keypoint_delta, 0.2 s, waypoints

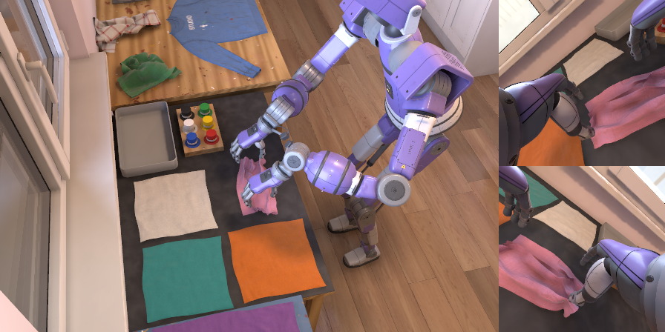R -5 1331 1106, 1 100 0, -98 1 -18, 65, tips 15 7 124, 21 87 125, 4 87 125, -13 87 122. L 30 1330 941, 0 100 0, 98 0 18, 64, tips 15 -7 124, 20 -86 125, 4 -86 125, -13 -87 122. Base. Camera 1392, 0 78 63, 100 1 0

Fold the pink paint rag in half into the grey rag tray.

R498498500500501500500500500t500499500i499501500m500500500r500500500 L497498499504500501496500499t500500500i500500500m500500500r500500500 B500500500
